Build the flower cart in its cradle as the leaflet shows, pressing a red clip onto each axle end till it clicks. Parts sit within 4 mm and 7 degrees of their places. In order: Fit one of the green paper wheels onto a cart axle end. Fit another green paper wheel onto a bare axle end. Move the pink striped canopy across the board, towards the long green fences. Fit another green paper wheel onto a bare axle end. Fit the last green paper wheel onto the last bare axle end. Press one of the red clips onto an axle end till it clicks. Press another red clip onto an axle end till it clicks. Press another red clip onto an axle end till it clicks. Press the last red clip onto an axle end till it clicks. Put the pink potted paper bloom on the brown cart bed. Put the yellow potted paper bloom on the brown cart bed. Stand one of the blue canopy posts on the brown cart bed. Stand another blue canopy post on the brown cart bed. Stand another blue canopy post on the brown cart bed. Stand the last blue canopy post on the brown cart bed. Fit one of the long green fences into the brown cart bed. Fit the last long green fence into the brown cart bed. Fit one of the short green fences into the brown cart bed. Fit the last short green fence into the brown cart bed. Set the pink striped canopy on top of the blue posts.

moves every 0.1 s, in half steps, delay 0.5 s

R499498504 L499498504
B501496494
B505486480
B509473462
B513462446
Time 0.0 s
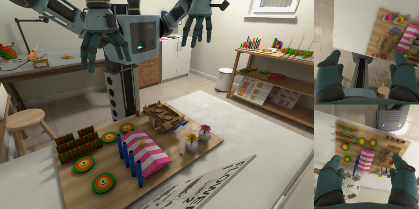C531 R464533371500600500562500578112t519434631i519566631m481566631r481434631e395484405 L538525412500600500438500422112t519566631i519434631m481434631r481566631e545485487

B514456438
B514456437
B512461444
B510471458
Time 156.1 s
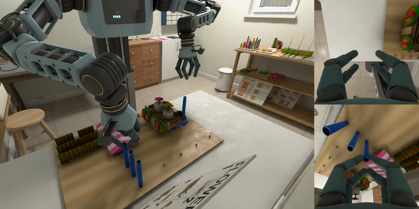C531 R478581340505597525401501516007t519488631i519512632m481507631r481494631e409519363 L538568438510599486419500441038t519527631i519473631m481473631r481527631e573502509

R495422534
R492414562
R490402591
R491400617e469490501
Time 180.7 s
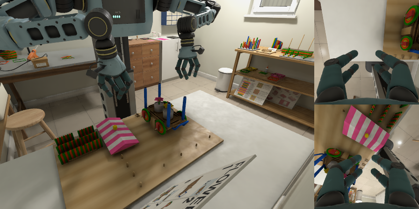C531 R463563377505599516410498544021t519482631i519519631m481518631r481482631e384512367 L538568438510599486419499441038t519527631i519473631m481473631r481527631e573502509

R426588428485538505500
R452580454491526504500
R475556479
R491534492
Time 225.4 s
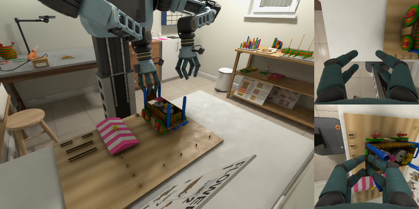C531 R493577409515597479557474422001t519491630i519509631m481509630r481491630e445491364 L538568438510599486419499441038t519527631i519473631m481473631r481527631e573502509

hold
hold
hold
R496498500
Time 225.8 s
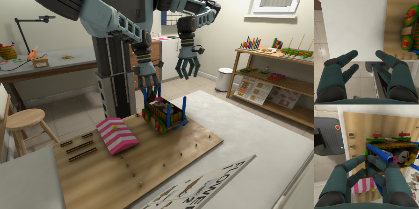C531 R492579409515597479557474422001t519491630i519509631m481509630r481491630e445492364 L538568438510599486419499441038t519527631i519473631m481473631r481527631e573502509

hold
R496500500
R496500500
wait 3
R501500494
R505502487501502498500
R509502484
R509504484
R506508490
R501510494
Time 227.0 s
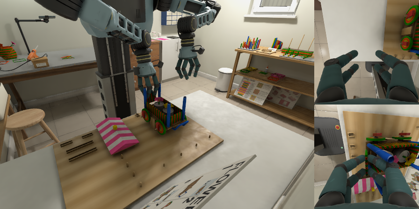C531 R492579409515597479557474422001t519491630i519509631m481509630r481491630e445492364 L538568438510599486419499441038t519527631i519473631m481473631r481527631e573502509

R498510499
R496506502
R494504506
R493502508
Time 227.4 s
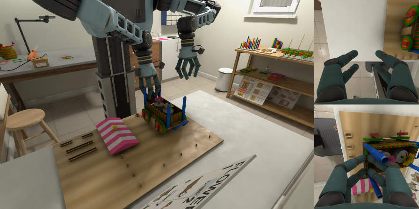C531 R493579407515597479556474421001t519491630i519509631m481509630r481491630e444492364 L538568438510599486419499441038t519527631i519473631m481473631r481527631e573502509

R494502506502500501500
R497502501503500502500
R500502496511500509500
R503504490519500515500
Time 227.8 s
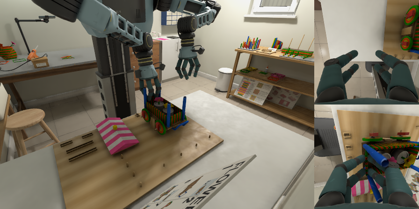C531 R494581406516597479556474421001t519491630i519509631m481509630r481491630e444493364 L538568438510599486419499441038t519527631i519473631m481473631r481527631e573502509

R506504485528500520500
R509504484533500523500
R507502488527500518500
hold
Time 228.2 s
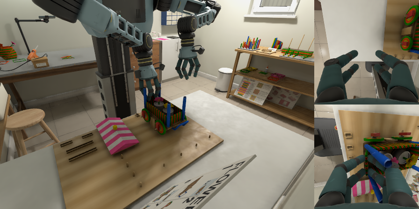C531 R494581407515597480556475421001t519491630i519509631m481509630r481491630e444493364 L538568438510599486419499441038t519527631i519473631m481473631r481527631e573502509

hold
hold
hold
hold
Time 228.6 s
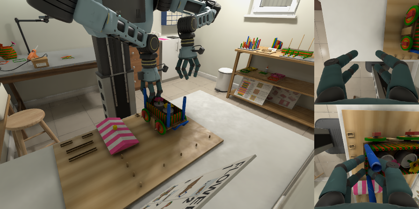C531 R495582405504600493558492419001t519491630i519508631m481509630r481491630e442493363 L538568438510599486419499441038t519527631i519473631m481473631r481527631e573502509

R497498501t500504499i500494498m500494498r500506498
R497496501t500499500i500499500m500501500r500501500
R497494501t500498500i500502500m500502500r500498500
R497492501t500496500i500504500m500504500r500496500
R497478501
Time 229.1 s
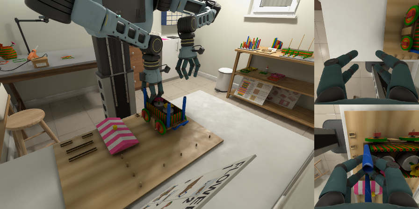C531 R495582405501600499558498419001t519491630i519508631m481509630r481491630e441494362 L538568438510599486419499441038t519527631i519473631m481473631r481527631e573502509

R496460502
R496432502i500503500r500498500
R494408503500502500500t500499500m500501500r500498500
R488394498500512500500m500501500
R476394489500526500500t500499500m500501500
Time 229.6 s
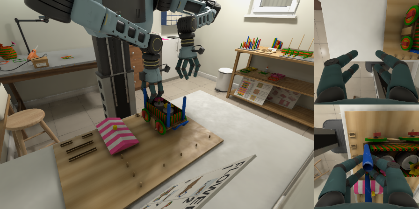C531 R495582405501600498558498419007t519488631i519511631m481512631r481489631e441493362 L538568438510599486419499441038t519527631i519473631m481473631r481527631e573502509

R454412471502546501500
R433438452502564501500m500501500e409464478
R416470438502576501500e391480477
R409496430502584501500e379492482
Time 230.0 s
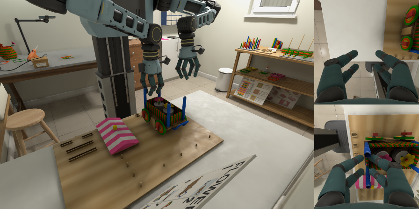C531 R495571405502600498558498419012t519486631i519514631m481514631r481486631e439489361 L538568438509599486419499441038t519527631i519473631m481473631r481527631e573502509

R407518429502588501500e378508488
R409534430502590501500e385516496
R412548432502592501500
R418558435501596503500
